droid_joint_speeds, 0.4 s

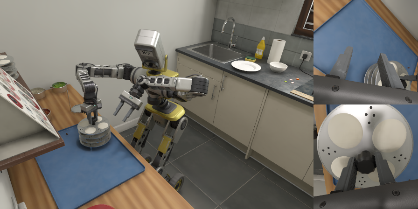R joints 102 30 -91 94 -80 94 -31, 456 -108 157, 0 -1 -100, 100 9 0, 32. L joints 136 40 -110 129 75 -70 -69, 443 103 271, 74 -9 -67, 17 -94 31, 46. Torso joints 294. Base. Camera 1098 818 931, -68 -51 -52, -61 79 3

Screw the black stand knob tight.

[0.08, 0.00, -0.12, 0.02, 0.05, -0.09, 2.22, 0.79, -0.01, 0.00, -0.01, 0.01, -0.01, 0.00, 0.01, 0.58, 0.003, 0.000, 0.000, 0.000]
